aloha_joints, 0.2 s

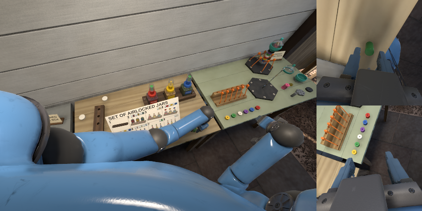R joints 30 -1 138 0 -94 1, 447 -429 316, 58 -34 -74, -52 -86 -1, 68. L joints -45 31 53 0 -84 -2, 459 -158 57, 0 0 -100, -73 -69 0, 38. Torso joints 828. Base. Camera 95 16 887, 49 12 -86, 24 -97 0
[-0.777, 0.547, 0.918, 0.002, -1.468, -0.035, 0.40, 0.525, -0.022, 2.403, -0.001, -1.649, 0.021, 0.72, 0.828, 0.000, 0.000, 0.000]

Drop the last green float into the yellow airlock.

[-0.779, 0.563, 0.852, 0.002, -1.415, -0.034, 0.40, 0.526, -0.023, 2.404, -0.001, -1.649, 0.021, 0.73, 0.828, 0.000, 0.000, 0.000]
